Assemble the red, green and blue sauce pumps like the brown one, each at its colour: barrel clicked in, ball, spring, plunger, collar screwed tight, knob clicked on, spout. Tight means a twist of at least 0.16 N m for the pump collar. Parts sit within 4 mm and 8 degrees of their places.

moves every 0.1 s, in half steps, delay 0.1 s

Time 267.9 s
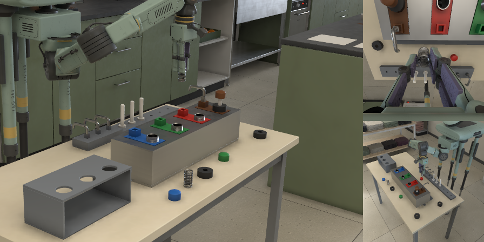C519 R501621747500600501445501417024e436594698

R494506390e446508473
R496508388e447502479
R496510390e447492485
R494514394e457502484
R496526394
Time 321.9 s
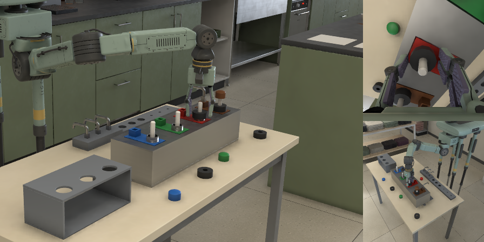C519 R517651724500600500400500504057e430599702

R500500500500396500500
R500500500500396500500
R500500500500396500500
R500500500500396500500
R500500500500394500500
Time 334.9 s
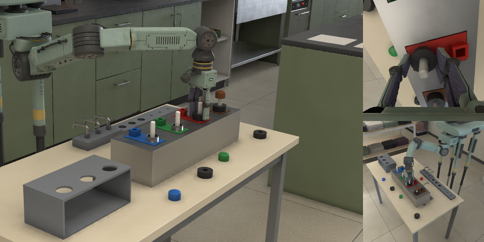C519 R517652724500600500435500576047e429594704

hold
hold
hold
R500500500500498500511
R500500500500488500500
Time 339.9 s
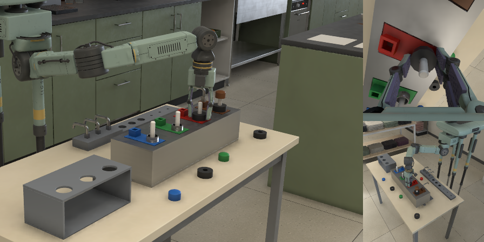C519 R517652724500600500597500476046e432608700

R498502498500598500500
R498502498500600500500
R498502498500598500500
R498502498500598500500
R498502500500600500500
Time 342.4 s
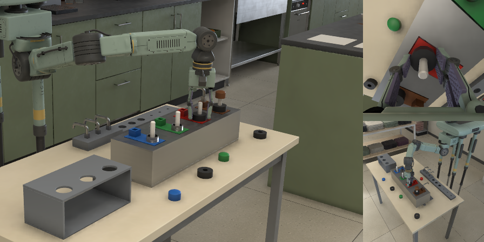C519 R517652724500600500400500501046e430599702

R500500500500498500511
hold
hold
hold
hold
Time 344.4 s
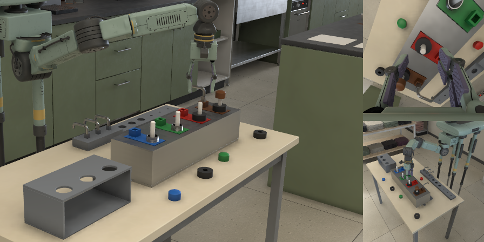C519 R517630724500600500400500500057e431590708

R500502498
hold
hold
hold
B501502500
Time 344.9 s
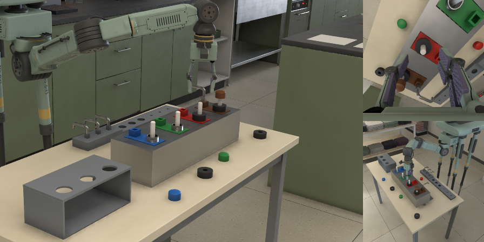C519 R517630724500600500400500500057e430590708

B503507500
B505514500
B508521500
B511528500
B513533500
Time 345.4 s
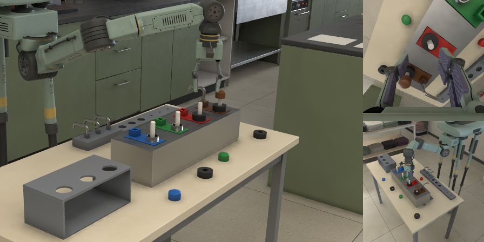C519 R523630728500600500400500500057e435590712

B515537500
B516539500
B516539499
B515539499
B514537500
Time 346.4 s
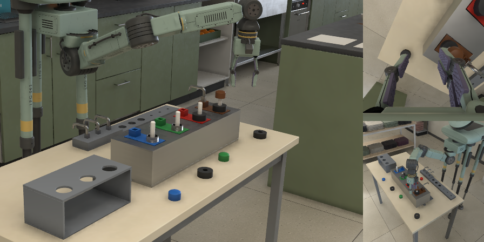C519 R555631750500600500400500500057e467590734

hold
hold
hold
hold
hold
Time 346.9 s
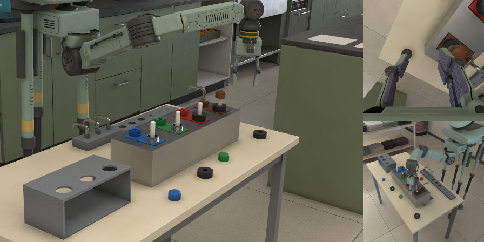C519 R555630750500600500400500500057e469590735

R502500502
R511506509500496500500
R521514519500490500508
R534538530500488500500
R542562540500488500500
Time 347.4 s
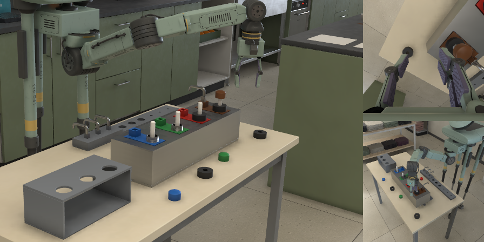C519 R559633753500600500400500495059e471591737

R547574545500488500500
R544574542500490500500
R540578540500488500500
R538582536500488498500
R534586530500488498500
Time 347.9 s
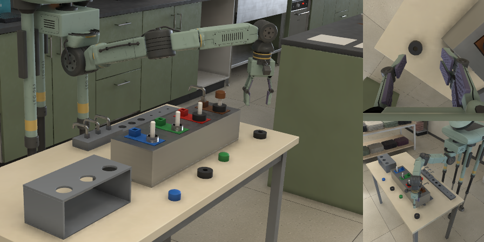C519 R570653764499600500401499484065e482602745

R525584523500488498500
R515568515500488498500
R506546506500492498500
R502524502500496500500
R500506500
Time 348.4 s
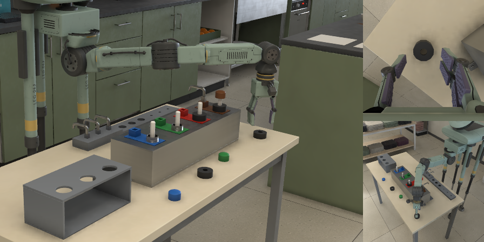C519 R575671769500600500403500475065e487612748

hold
hold
hold
hold
hold
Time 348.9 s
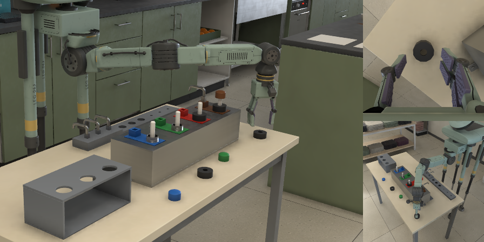C519 R575671769500600500403500475065e487612748

hold
hold
R500520500
R500542498500502500500
R500552498
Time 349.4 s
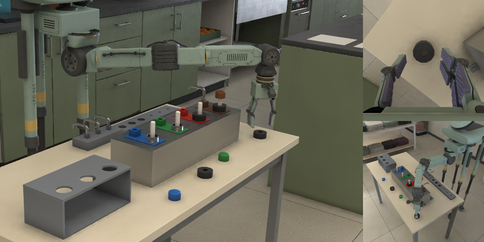C519 R575674769500600500403500475065e487613748

R502546500
R500526500
hold
hold
R500498500500500498460
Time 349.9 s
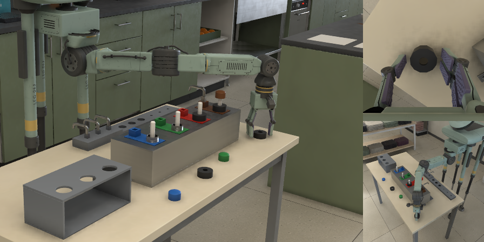C519 R575682768500600500403500476065e487617747

R500498500500500500460
R500500500500500500460
R500500502500500500460
R500500500500500500460
R500500500500500500460
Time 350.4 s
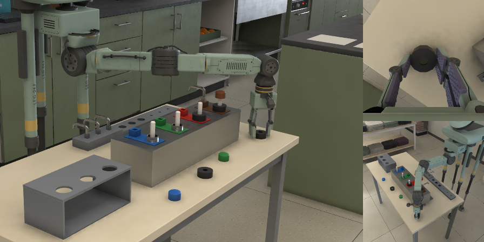C519 R575682768500600500403500476047e487617747

R500500500500500500490
R500500500500500500490
R500500500500500500490
hold
hold
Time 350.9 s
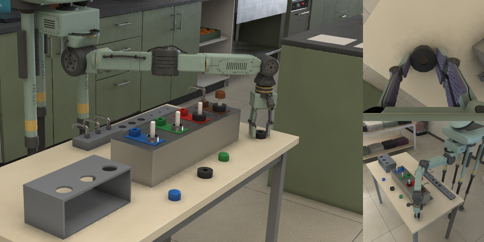C519 R575682768500600500403500476046e487617747

hold
R500476500500496500500
R500450498500490500500
R496422494500480500500
R489406491500470500500
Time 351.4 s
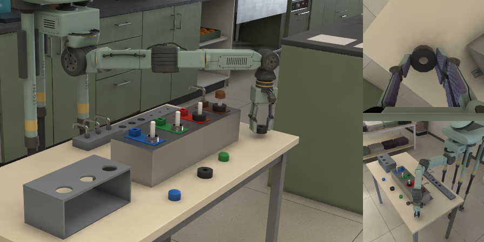C519 R575675768500600500404500471046e487615747

R483400485500466500500
R477404481500464502500
R470410472500464502500
R464418464500464500500
R456426458500464500500
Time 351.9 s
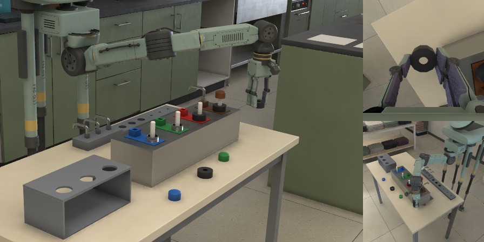C519 R569649763500600500419500442046e482603745

R449434455500464502500
R443442447500464502500
R436450439500464500500
R428460434500466502500
R426468434500468502500
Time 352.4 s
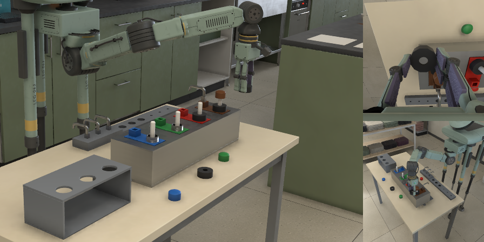C519 R554633748501600499443500418046e469594733

R426476432500468502500
R426482430502470502500
R426488428502472502500
R422490426500472502500
R422492428500472500500
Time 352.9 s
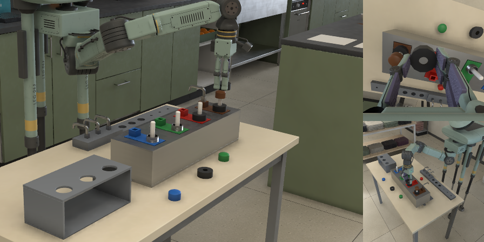C519 R533627729500600500469500405046e449591719

R424492430500472500500
R424492428500470502500
R422492426500470502500
R424498428500472502500
R426508432500472502500
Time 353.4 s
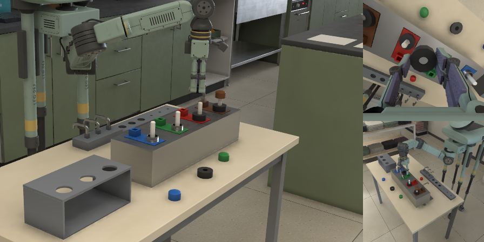C519 R512625710501600500496500400046e428593710

R437526441500468500500
R451542453498468500500e447526485
R470548472498472502500e462512494
R487540489500480502500e482506497
R496522498500490500500e492502498
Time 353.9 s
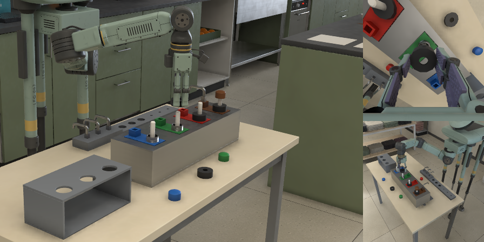C519 R499634697500600500523500403046e413598706

Re498502498
R500500500
hold
R500502500
R502514498
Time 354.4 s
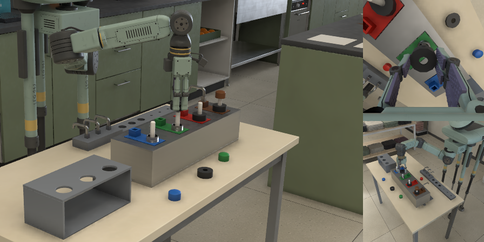C519 R499636697500600500526500403046e412599705

R502530496
R502536498
R500536500
R500534500
R500534500
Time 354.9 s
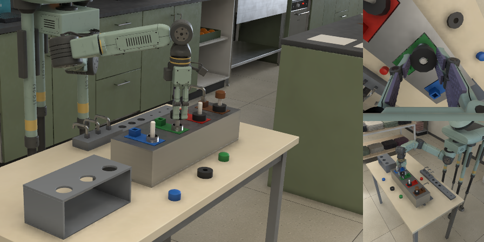C519 R499644697500600500525500403046e411602704

R500534500
R500530500
R500518500
hold
hold
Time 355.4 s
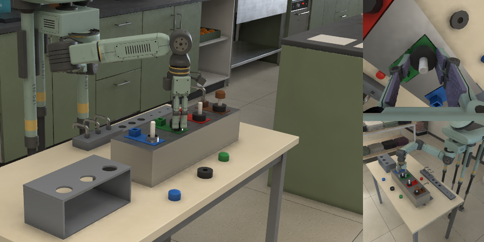C519 R499650697500600500525500403046e410606703

R500500500
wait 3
R500502500500542500500
R500504500500584500500
R500504498500598500500
R500504498500600500500
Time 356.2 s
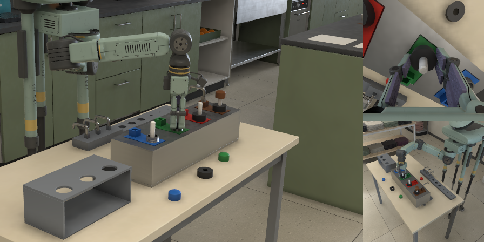C519 R499650697500600500496500400046e410604704

R500504498500602500500
R500504498500604500500
R500504498500602500500
R500504498500602500500
R500504496500602500500
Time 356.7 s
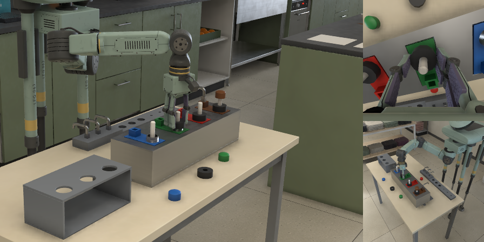C519 R499651697500600500417500444046e409598706

R500504496500602500500e500504498
R500504496500600500500
R498504496500602500500e498494502
R498504496500602500500e498508498
R498504496500604500500e498510496
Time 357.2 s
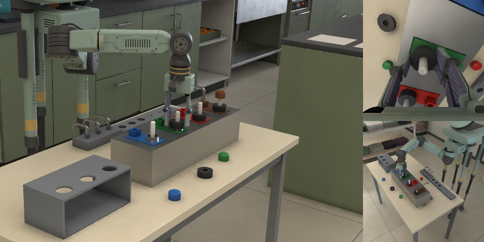C519 R499651697500600500406500534046e409595707

R498504496500602500500
R498504496500594500500
R498504496500560500500
R496504498500522500500
hold
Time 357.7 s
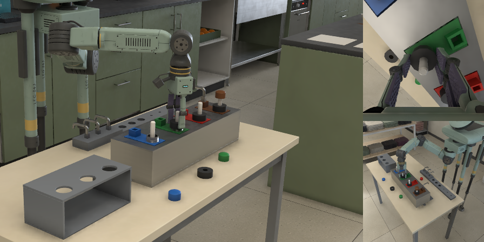C519 R499651697500600500461500592046e410593708

hold
R496500498500496500511
R496500498500488500500
R498498498500454500500
R500498500500416500500
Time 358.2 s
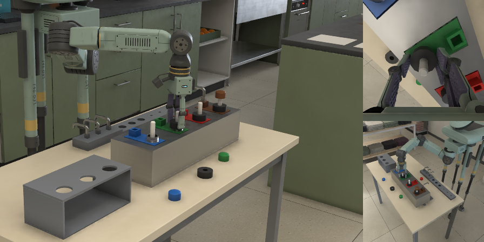C519 R499651697500600500460500592052e409593708

R500500500500400500500
R500502500500394500500
R500500500500396500500
R500500500500396500500
R502500500500396500500e504528492
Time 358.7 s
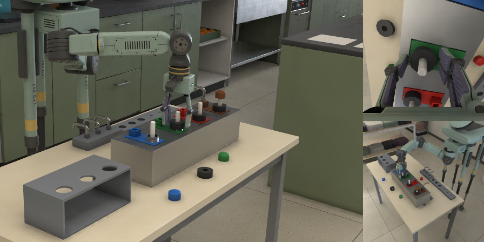C519 R499651697500600500404500527057e409599705

R500500500500396500500
R500500500500396500500
R500500500500396500500
R500500500500396500500
R500500500500396500500e502506498
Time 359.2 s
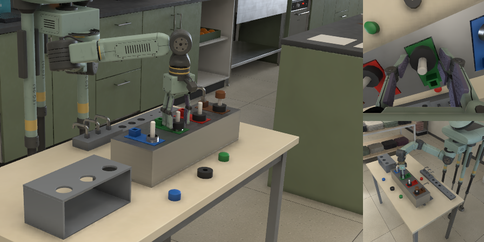C519 R499650697500600500423500436057e410606703

R500500500500394500500e500492502
R500500500500394500500
R500500500500398500500
R502500500500396500500e500500500
R500500500500396500500e498490502
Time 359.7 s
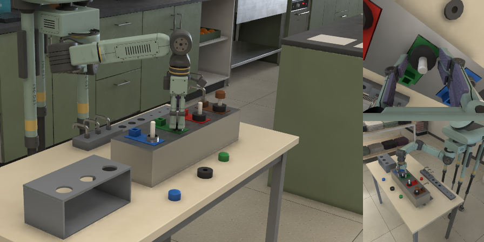C519 R499650697500600500509500400057e411607703

R498500500500396500500
R500502500500396500500
R502502500500396500500e500500500
R500500500500396500500e496486504
R498498500500396500500
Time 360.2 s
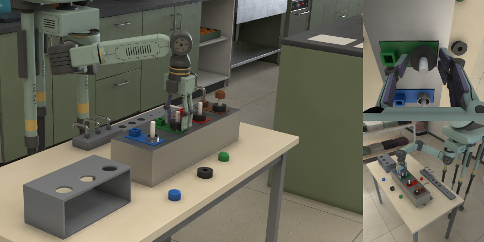C519 R499651697500600500588500452057e411607703

R500500500500398500500
R502500500500398500500e500498500
R500500500500398500500e496484504
R498500500500398500500
R500500500500396500500
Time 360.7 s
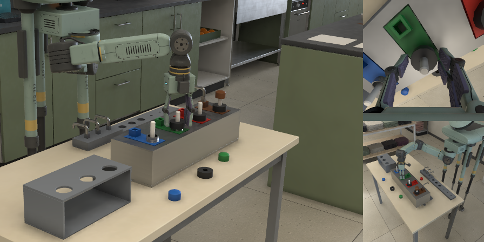C519 R499650697500600500589500545057e410606703

R502500500500404500500
R500500500500438500500
R500500500500478500500
R500500500
hold
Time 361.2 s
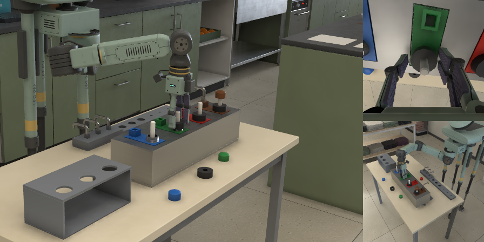C519 R499651697500600500543500590057e411609703

R500500500500500500481
R500500500500502500500
R500500500500512500500
R500500500500546500500
R500500498500584500500
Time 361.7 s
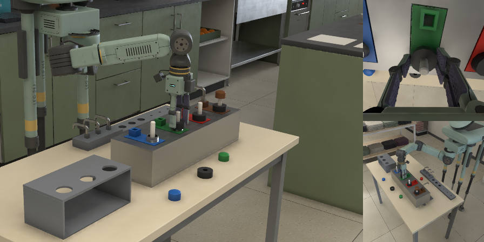C519 R499650697500600500550500587047e411609703

R500500498500602500500
R500500498500604500500
R500500498500606500500
R500500498500606500500
R500500498500604500500
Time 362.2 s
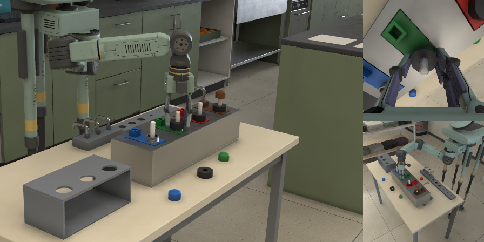C519 R499651697500600500599500512046e410604704

R500500498500604500500
R500500498500604500500
R500500498500606500500
R498500498500606500500
R498500498500604500500e500492502
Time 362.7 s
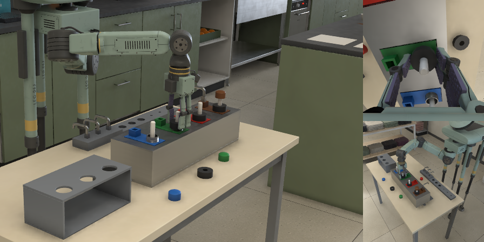C519 R499651697500600500565500424046e409598706

R498500498500606500500
R498500498500606500500e500490504
R498500498500604500500e502506498
R498500498500604500500
R498500498500606500500e500492502
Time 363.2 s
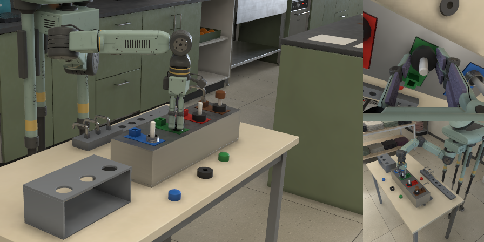C519 R499651697500600500474500403046e409597706

R498500498500604500500e500504498
R498500498500606500500e500506498
R498500498500606500500e500500500
R498500498500606500500e500506498
R498500498502604500500
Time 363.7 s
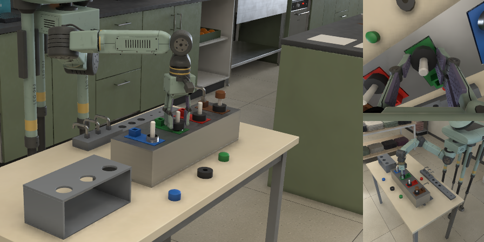C519 R499651697500600500405500467046e409596706

R498500498502604500500e498494502
R498500498500604500500e498504498
R498500500500604500500
R498500500500606500500e496494502
R498500500500604500500e498508496
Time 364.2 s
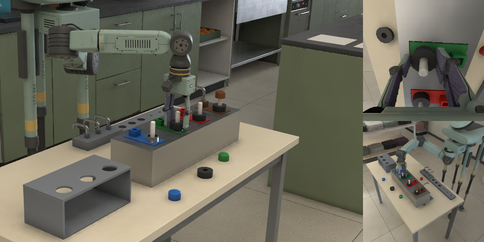C519 R499651697500600500419500559046e410596707

R498500500500598500500
R498500500500562500500
hold
hold
hold
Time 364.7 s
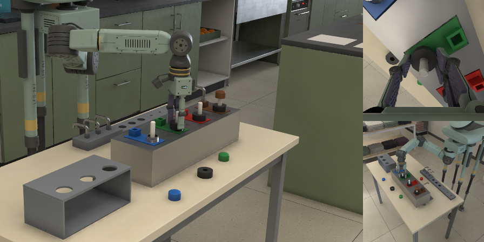C519 R499651697500600500464500593046e409595707

R498500500500498500511
R498500500500488500500
R498500500500452500500
R500500500500416500500
R502500500500400500500e501530490
R502500500500398500500
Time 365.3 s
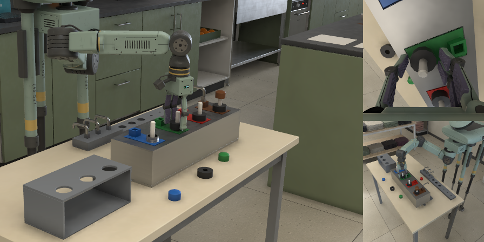C519 R499651697500600500435500576058e409597706

R500500500500396500500
R500500500500396500500
R500500500500398500500
R500502500500396500500
R500500500500396500500
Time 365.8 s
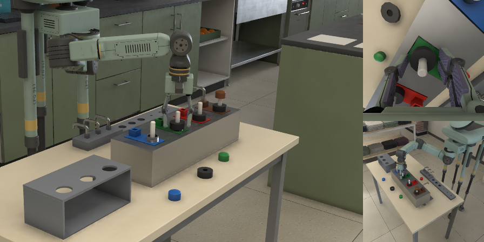C519 R499651697500600500401500490058e410604704

R500500500500396500500
R500500500500396500500e500508498
R502500500500396500500e498494502
R500500500500398500500
R500500500500396500500
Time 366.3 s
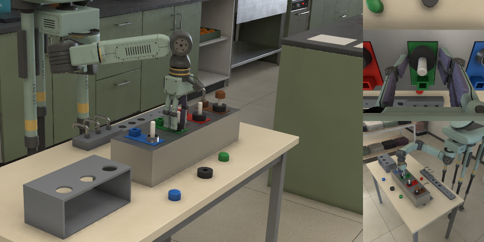C519 R499651697500600500452500412058e410607703

R500500500500398500500e498500500
R500500500500396500500e496490502
R500500500500394500500
R500500500500396500500
R500500500500396500500e498500500
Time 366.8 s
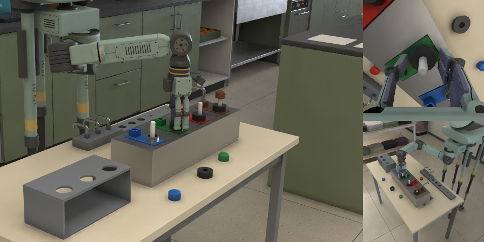C519 R499651697500600500546500411058e410607703

R500500502500394500500e496486504
R500500500500396500500
R500500500500398500500
R500500500500396500500e500498500
R500500500500396500500e498488502
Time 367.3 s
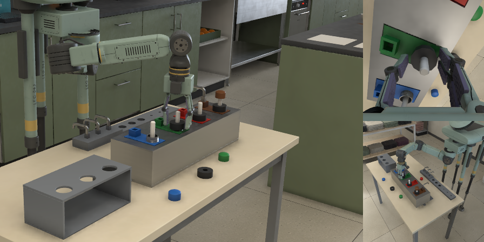C519 R499651697500600500599500488058e410608703

R500500500500394500500
R500500500500396500500
R500500500500396500500
R500500500500402500500
R500500500500438500500
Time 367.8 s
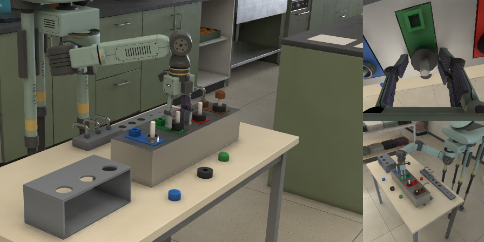C519 R499651697500600500566500575058e411609703

R500500500500476500500
R500500500
hold
R500500500500502500481
hold
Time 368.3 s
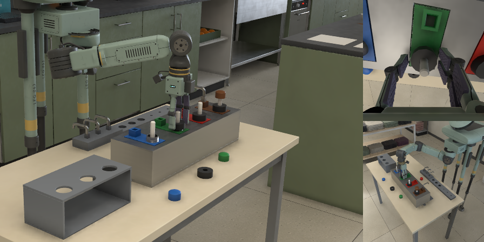C519 R499651697500600500542500591058e411611702

R500500500500512500500
R500500500500548500500
R500500498500584500500
R500500498500600500500
R500500498500606500500
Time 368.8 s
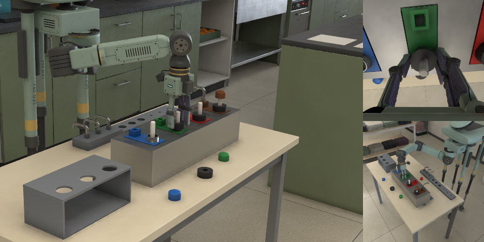C519 R499651697500600500570499572047e411609703

R500500498500604502500
R500500498500606502500
R498500498500608500500
R498500498500606500500
R498500496500606502500
